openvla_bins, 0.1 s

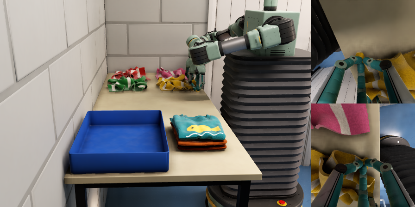R 228 -138 1978, -1 95 31, 82 19 -55, 1, tips 0 -9 147, 11 6 147, -4 2 146. L 234 -87 1826, -1 95 31, -94 9 -32, 2, tips 0 8 145, 9 -5 146, -3 -8 143. Base. Camera 506, 1 -95 -31

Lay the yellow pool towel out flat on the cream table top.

128 128 128 128 128 128 82 128 128 128 128 128 128 128 128 129 128 128 128 128 128 128 72 128 128 128 128 128 128 128 128 128 128 128 128
